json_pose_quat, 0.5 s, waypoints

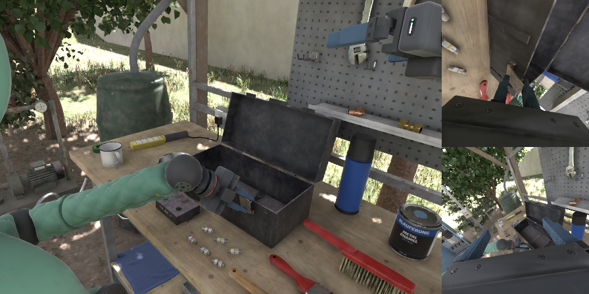R 394 -452 553, 89 39 -23, 35 -92 -19, 110. L 597 -308 122, 30 -75 -59, 46 -43 78, 26. Camera -60 -255 602, 90 3 -43, 4 -100 2
{"right": {"position": [0.394, -0.452, 0.553], "rotation": [0.183, -0.779, -0.084, -0.594], "gripper": 0.110}, "left": {"position": [0.597, -0.308, 0.122], "rotation": [0.450, 0.846, 0.286, 0.024], "gripper": 0.026}}

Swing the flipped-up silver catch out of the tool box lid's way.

{"right": {"position": [0.393, -0.451, 0.553], "rotation": [0.182, -0.779, -0.084, -0.594]}, "left": {"position": [0.582, -0.294, 0.112], "rotation": [0.517, 0.814, 0.257, 0.062], "gripper": 0.042}}
